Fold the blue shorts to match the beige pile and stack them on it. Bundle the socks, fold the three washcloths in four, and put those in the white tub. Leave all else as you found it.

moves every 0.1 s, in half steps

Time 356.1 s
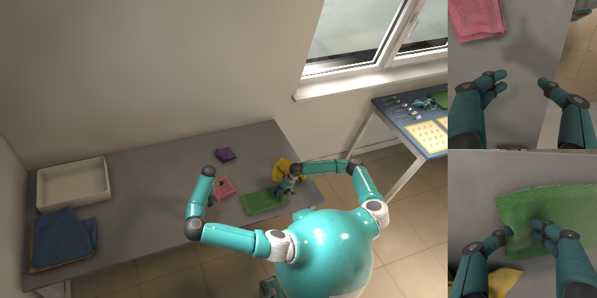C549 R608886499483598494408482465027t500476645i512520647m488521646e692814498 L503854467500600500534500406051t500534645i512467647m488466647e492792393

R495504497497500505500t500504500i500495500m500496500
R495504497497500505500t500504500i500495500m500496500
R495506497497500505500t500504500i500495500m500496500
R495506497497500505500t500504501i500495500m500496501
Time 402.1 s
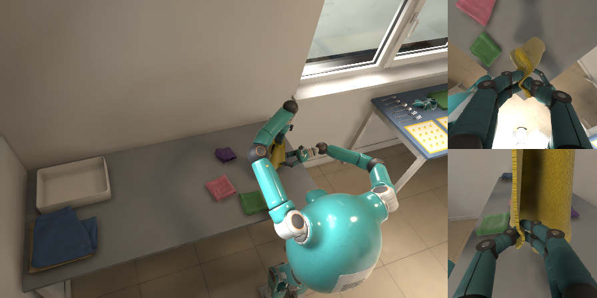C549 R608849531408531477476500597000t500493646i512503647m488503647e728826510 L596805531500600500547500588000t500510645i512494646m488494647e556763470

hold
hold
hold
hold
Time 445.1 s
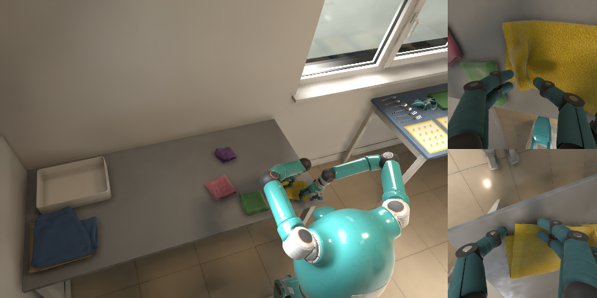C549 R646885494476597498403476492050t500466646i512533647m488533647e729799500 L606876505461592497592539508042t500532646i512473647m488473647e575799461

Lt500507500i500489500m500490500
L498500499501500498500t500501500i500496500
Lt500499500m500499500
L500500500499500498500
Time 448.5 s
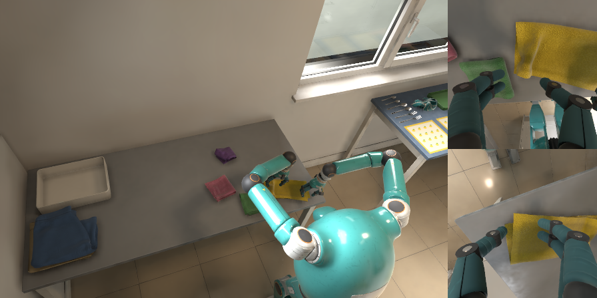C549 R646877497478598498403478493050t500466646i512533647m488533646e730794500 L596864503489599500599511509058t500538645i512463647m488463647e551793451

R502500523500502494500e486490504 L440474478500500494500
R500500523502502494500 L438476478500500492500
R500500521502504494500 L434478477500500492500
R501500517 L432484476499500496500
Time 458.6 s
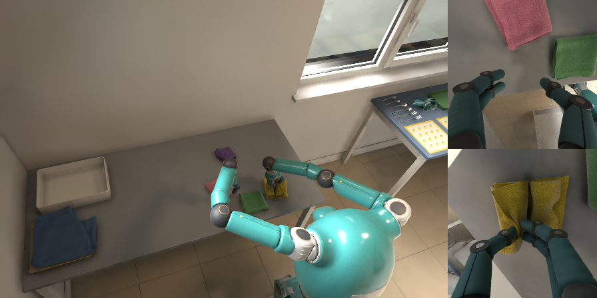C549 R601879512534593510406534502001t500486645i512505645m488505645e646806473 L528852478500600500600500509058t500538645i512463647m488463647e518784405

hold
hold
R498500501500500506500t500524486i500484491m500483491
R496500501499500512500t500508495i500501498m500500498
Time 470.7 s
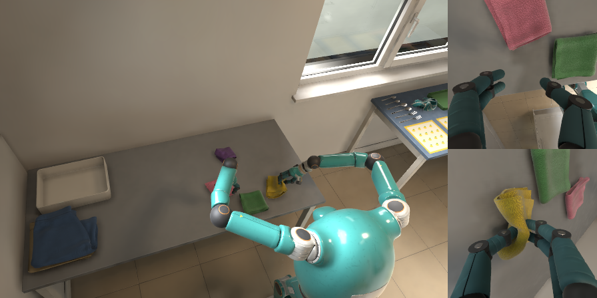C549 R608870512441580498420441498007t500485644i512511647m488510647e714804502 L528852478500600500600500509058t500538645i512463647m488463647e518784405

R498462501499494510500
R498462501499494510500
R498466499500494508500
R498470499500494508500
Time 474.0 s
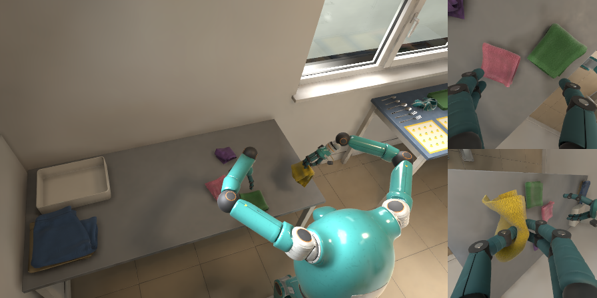C549 R636832514436574480429433478007t500486644i512511647m488509647e742791495 L549846497493599508573510432125t500572646i512430646m488430646e526785423

R535490500500494500500 L530498525503526505500
R529494500 L525500520501520504500
R521496500500496500500 L518500516501514502500
R511498499 L510500509502508501500
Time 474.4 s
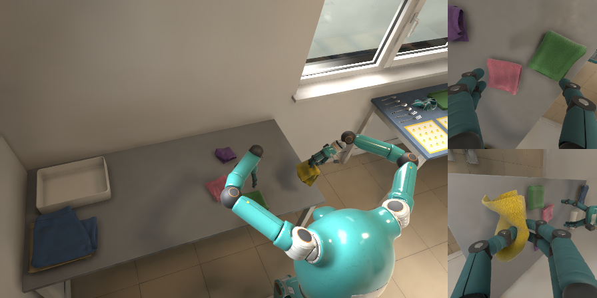C549 R643831514437574478430433476007t500485644i512511647m488509647e747790492 L555846502492599511561514422125t500572646i512430646m488430646e528785428

hold
R500500500
hold
hold
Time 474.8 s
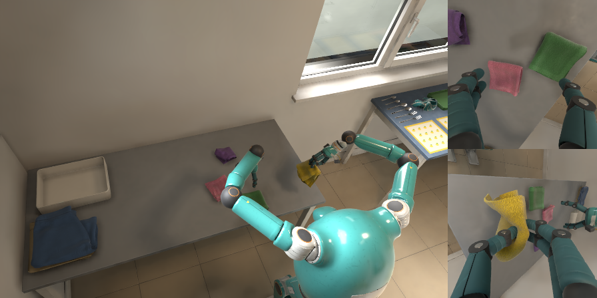C549 R643831514437575478430433476007t500485644i512511647m488509647e747790492 L555846502492599511560514421125t500572646i512430646m488430646e528785428

B501500500
B510501500
B522503500
B531504500
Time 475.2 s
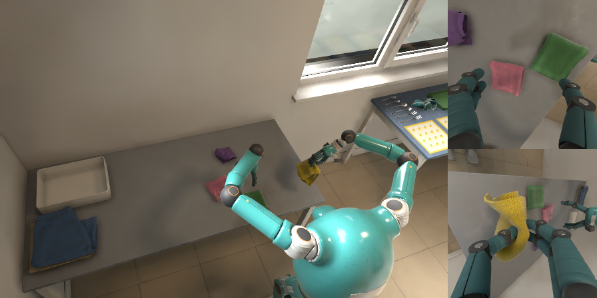C549 R643830515437574478430433475007t500485644i512511647m488509647e745790496 L554845503492599512560515421125t500572646i512430646m488430646e527785431

B529504500
B516502500
hold
B499500500
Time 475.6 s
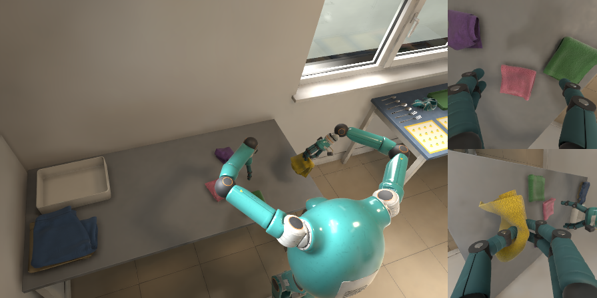C549 R637831526437575478429433476007t500485644i512511647m488509647e742790503 L549847514492599511560513421125t500572646i512430646m488430646e523785439

hold
B502500500
B505500500
B506501500
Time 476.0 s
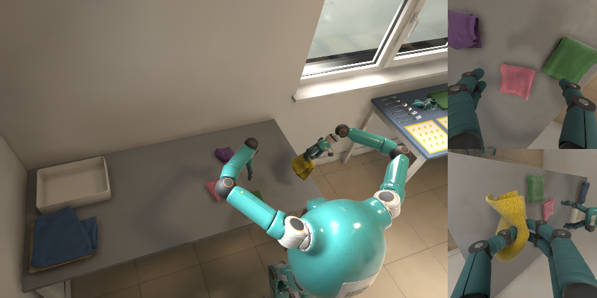C549 R638831526437575478430433476007t500485644i512511647m488509647e741790504 L549846514492599511560514421125t500572646i512430646m488430646e523785439

B506501500
B506501500
B507501500
B508501500
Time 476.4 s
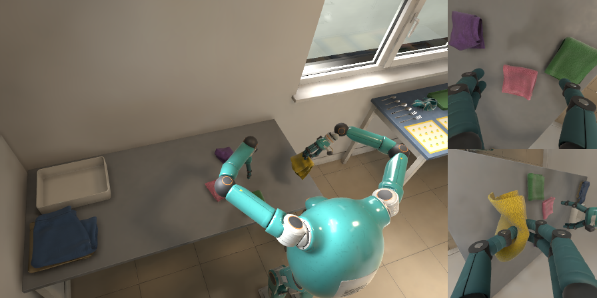C549 R636831528437575478430433476007t500485644i512511647m488509647e740790506 L548846516492599511560514421125t500572646i512430646m488430646e521785442

B509501500
B509501500
B510501500
B510501501
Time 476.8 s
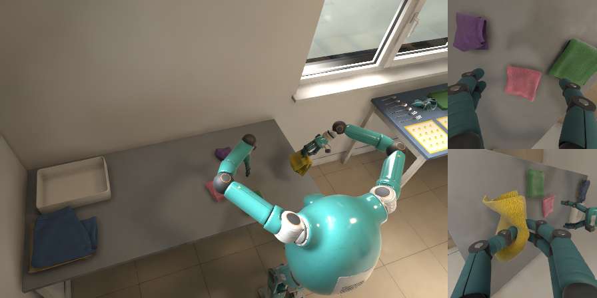C549 R635831531437575478430433476007t500485644i512511647m488509647e738790510 L546846519492599511560514421125t500572646i512430646m488430646e520785445

B510501501
B510501500
B511502500
B511502500
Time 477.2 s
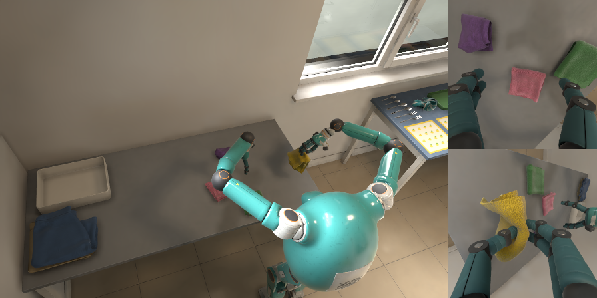C549 R633831535437575478430433475007t500485644i512511647m488509647e736790514 L544846524492599511560514421125t500572646i512430646m488430646e518785449

B511501500
B510501500
B510501500
B510501500
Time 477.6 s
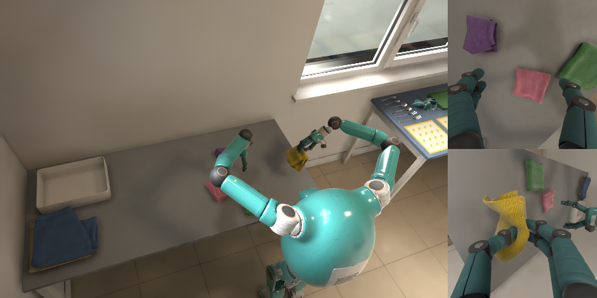C549 R631831539437575478430433476007t500485644i512511647m488509647e734790518 L542846528492599511560514421125t500572646i512430646m488430646e516785453

B510501500
B510502500
B509502500
B509501500
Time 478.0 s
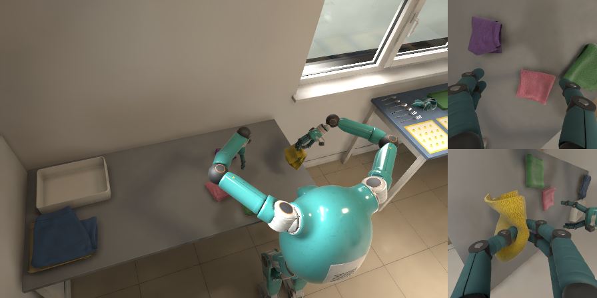C549 R628831544437575478430433476007t500485644i512511647m488509647e732790522 L540846532492599511560514421125t500572646i512430646m488430646e514785457

B508501500
B507501500
B506501500
B506500500
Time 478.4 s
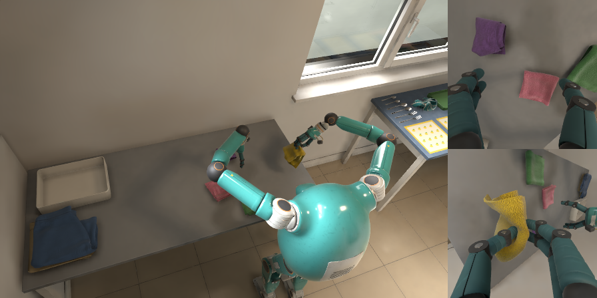C549 R627831546437575478430433476007t500485644i512511647m488509647e731790525 L539846535492599511560514421125t500572646i512430646m488430646e512785460

B505500500
B504500500
B503501500
hold
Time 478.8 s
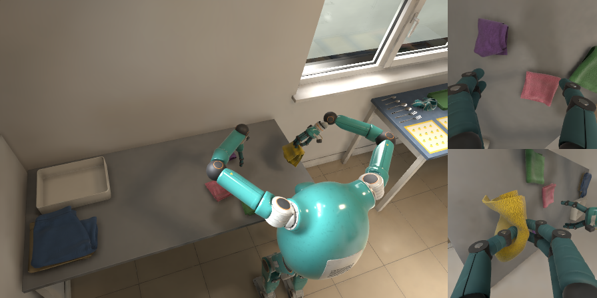C549 R627831548437575478430433476007t500485644i512511647m488509647e730790527 L538846536492599511560514421125t500572646i512430646m488430646e512785462

B501500500
hold
hold
hold
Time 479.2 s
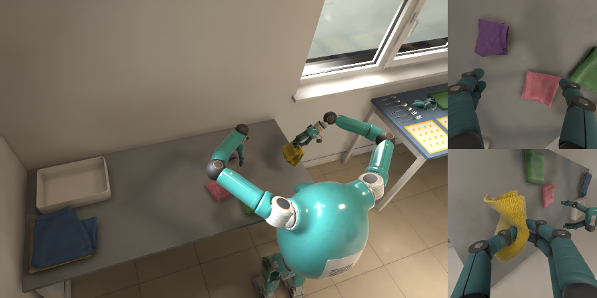C549 R626831548437575478430433475007t500485644i512511647m488509647e730790527 L538846537492599511560514421125t500572646i512430646m488430646e511785462

hold
hold
hold
hold
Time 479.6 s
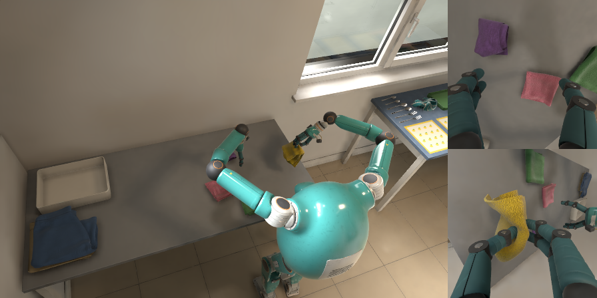C549 R626831548437575478430433475007t500485644i512511647m488509647e730790527 L538846537492599511560514421125t500572646i512430646m488430646e511785462

hold
hold
hold
hold
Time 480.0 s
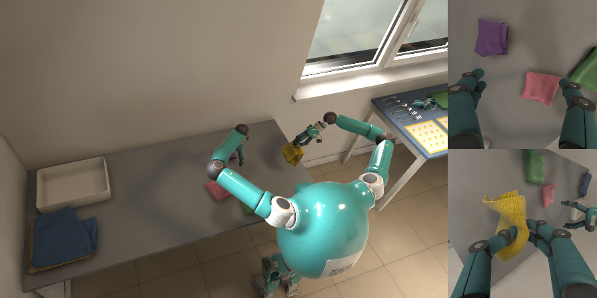C549 R626831548437575478430433475007t500485644i512511647m488509647e730790527 L538846537492599511560514421125t500572646i512430646m488430646e511785462

hold
hold
hold
hold
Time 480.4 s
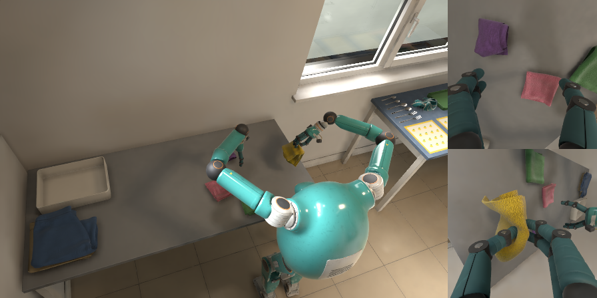C549 R626831548437575478430433475007t500485644i512511647m488509647e730790527 L538846537492599511560514421125t500572646i512430646m488430646e511785462

hold
hold
hold
hold
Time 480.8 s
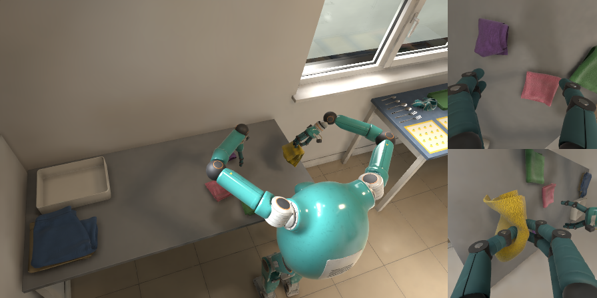C549 R626831548437575478430433475007t500485644i512511647m488509647e730790527 L538846537492599511560514421125t500572646i512430646m488430646e511785462

hold
hold
hold
hold
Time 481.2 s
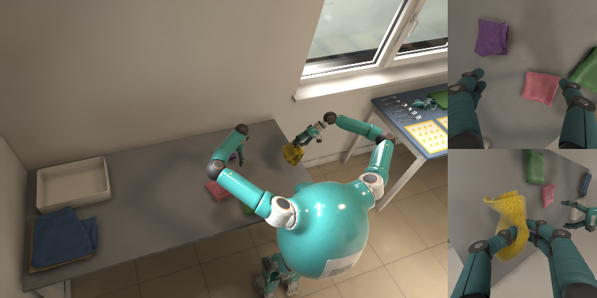C549 R626831548437575478430433475007t500485644i512511647m488509647e730790527 L538846537492599511560514421125t500572646i512430646m488430646e511785462

hold
B500501500
B502505500
B505512500
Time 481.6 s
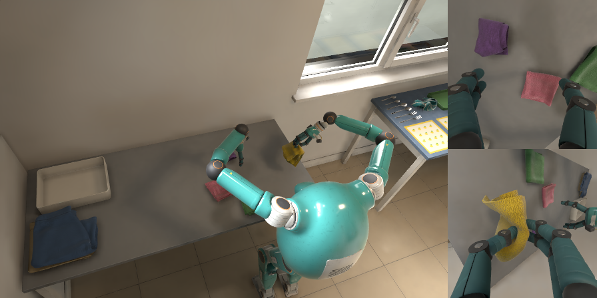C549 R626831548437574478430433475007t500485644i512511647m488509647e729790527 L537846537492599511560514421125t500572646i512430646m488430646e511785462

B509520500
B511526500
B513531500
B513533501
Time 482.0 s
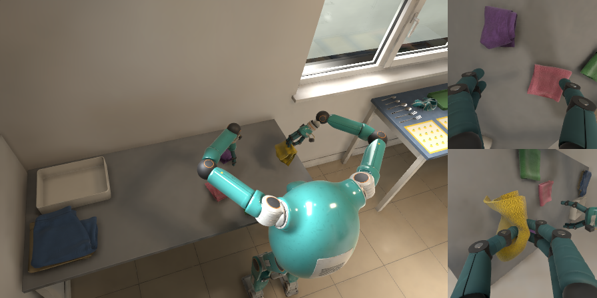C549 R616831549437574478430433476007t500485644i512511647m488509647e718790528 L528846537492599511560514421125t500572646i512430646m488430646e499785463

B513532501
B513530500
B511526500
B509520500
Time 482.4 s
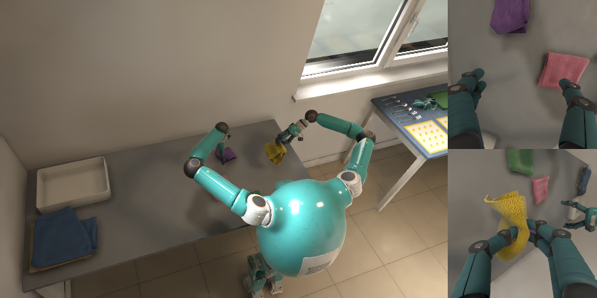C549 R599831550437575478430433475007t500485644i512511647m488509647e704790529 L511846538492599511560514421125t500572646i512430646m488430646e485785463

B506513500
hold
hold
hold
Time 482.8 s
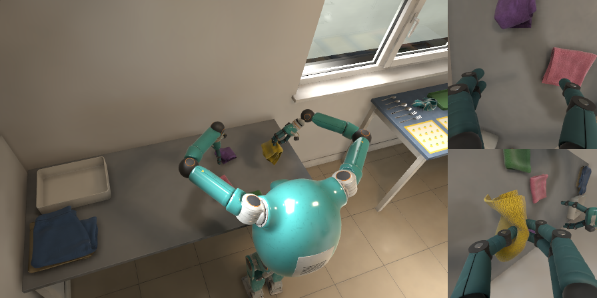C549 R596831550437575478430433475007t500485644i512511647m488509647e700790529 L507846538492599511560514421125t500572646i512430646m488430646e481785464

hold
hold
hold
hold
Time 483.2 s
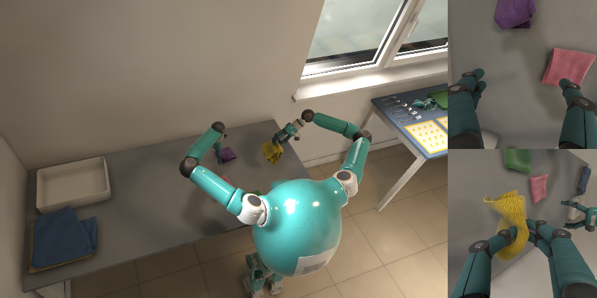C549 R596831550437575478430433475007t500485644i512511647m488509647e700790529 L508846538492599511560514421125t500572646i512430646m488430646e482785464

hold
hold
hold
L506506508
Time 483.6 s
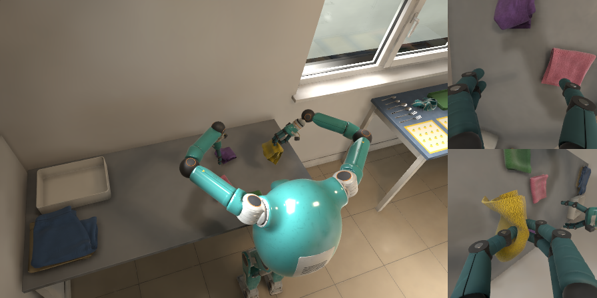C549 R596831550437575478430433475007t500485644i512511647m488509647e700790529 L508846538492599511560514421125t500572646i512430646m488430646e482785464

L514512517498502499500
L519520526498504499500
L523524534498504499500
L527528537498504499500
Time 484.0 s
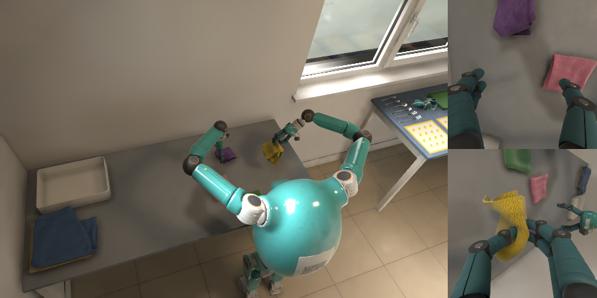C549 R596831550437575478430433475007t500485644i512511647m488509647e700790529 L512850544493599510559512420125t500572646i512430646m488430646e485788470

L530530540498504499500
L531530542498504499500
L533530545499504498500
L531530544499504498500
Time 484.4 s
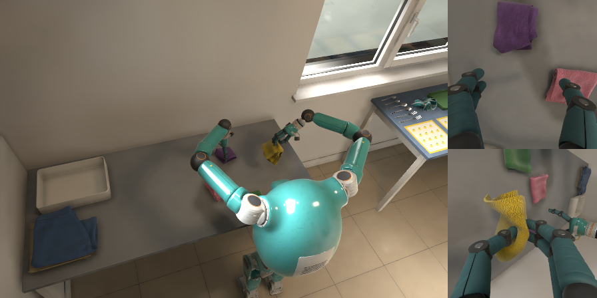C549 R596831550437575478430433475007t500485644i512511647m488509647e700790529 L518856553494599508557510418125t500572646i512430646m488430646e494792479

L531532542498506499500
L531532542
L531530542500504500500
L530528540499504498500
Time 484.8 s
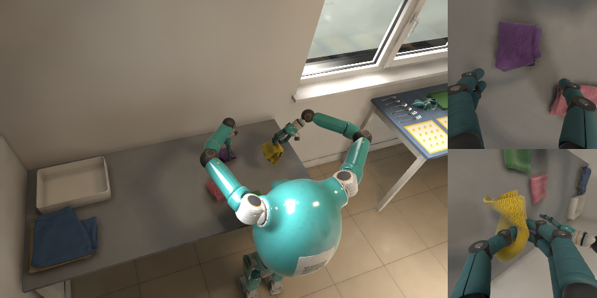C549 R596831550437575478430433475007t500485644i512511647m488509647e700790529 L525863562495600507554509416125t500572646i512430646m488430646e505797487

L527524535499504498500
L521518527500504500500
L515514521
L507508512
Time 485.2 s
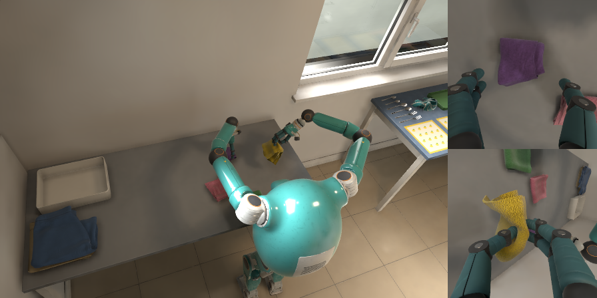C549 R596831550437575478430433475007t500485644i512511647m488509647e700790529 L530867568496600506552507415125t500572646i512430646m488430646e514800492

L503502505500500500500
hold
hold
hold
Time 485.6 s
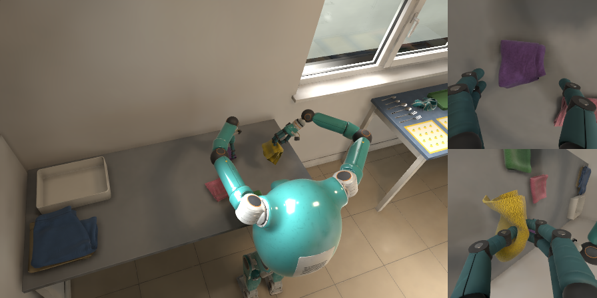C549 R596831550437575478430433475007t500485644i512511647m488509647e700790529 L530868569496600506552507415125t500572646i512430646m488430646e516800493

L499508504498500499500
L500518508497500497500
L501530511493500496500
L499536512493500496500
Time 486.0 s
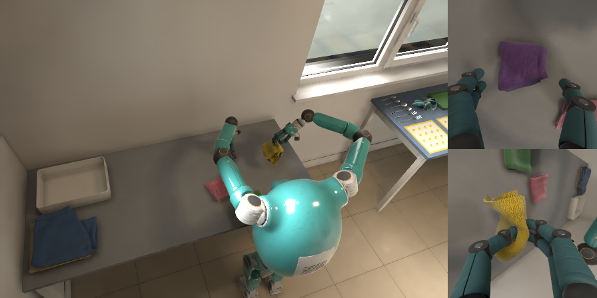C549 R596831550437575478430433475007t500485644i512511647m488509647e700790529 L530872570498600503552504415125t500572646i512430646m488430646e521803495

L500542508495500496500
L501546504496500499500
L500546500
L501538498
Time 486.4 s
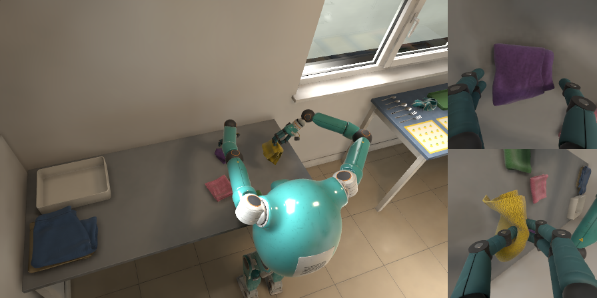C549 R596831550437575478430433475007t500485644i512511647m488509647e700790529 L531882571500600500552500414125t500572646i512430646m488430646e536809498

L498522499502500501500
hold
hold
hold
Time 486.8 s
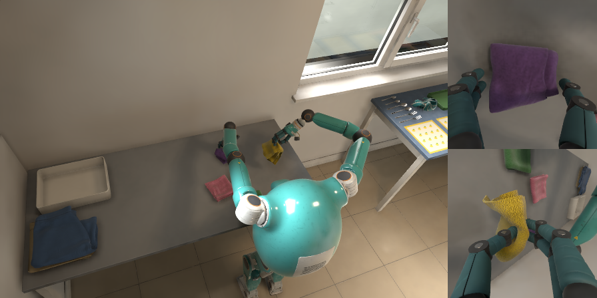C549 R596831550437575478430433475007t500485644i512511647m488509647e700790529 L530884571500600500552500414125t500572646i512430646m488430646e537810498

hold
hold
hold
hold
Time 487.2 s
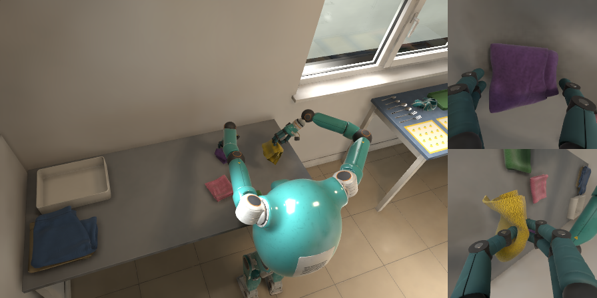C549 R596831550437575478430433475007t500485644i512511647m488509647e700790529 L530884571500600500552500414125t500572646i512430646m488430646e537810498

R500502500 L500502500
R498514499498498499500e495566509 L501516498498500499500e475510501
R496524499e485628514 L501528496e437518502
R500524500e480640513 L498526499e426514503
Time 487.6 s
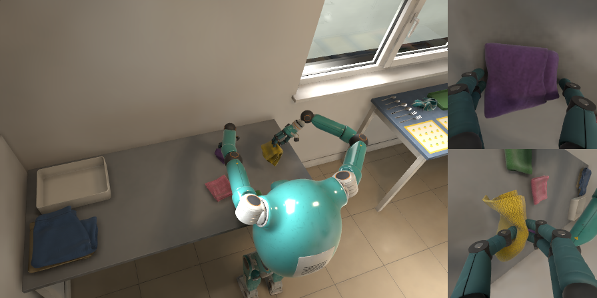C549 R596834550438574476430433476007t500485644i512511647m488509647e698804531 L531888570500600499552499414125t500572646i512430646m488430646e531813498

R499496502504500501500e478596504 L498494508502500501500e447494503
R500490500e485546500 L499488504e479490500
R500492500502500501500e494512498 Le498492499
hold
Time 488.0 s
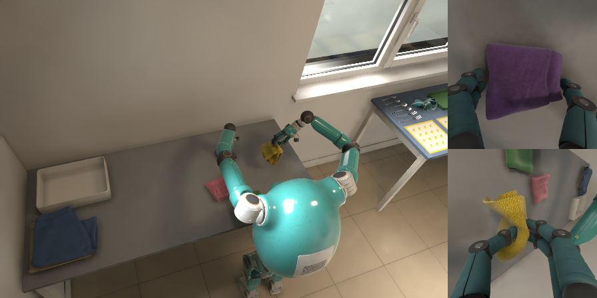C549 R596833550437575478430433475007t500485644i512511647m488509647e696817531 L530887571500600500552500414126t500572645i512429646m488430646e524812498

hold
hold
hold
Lt500498500i500503500m500502500
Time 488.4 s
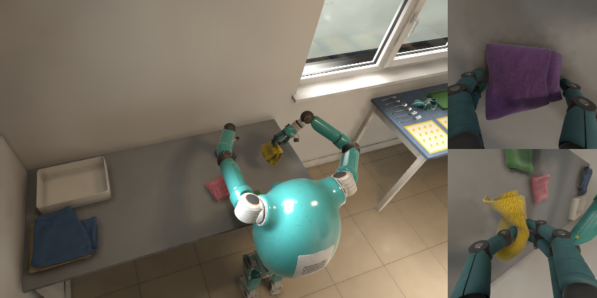C549 R596834550437575478430433475007t500485644i512511647m488509647e695817531 L530887571500600500552500414126t500572645i512429646m488430646e524812498

Lt500489500i500511500m500511500
L500500500t500488500i500513500m500513500
Lt500490500i500512500m500512500
Lt500493500i500512500m500512500
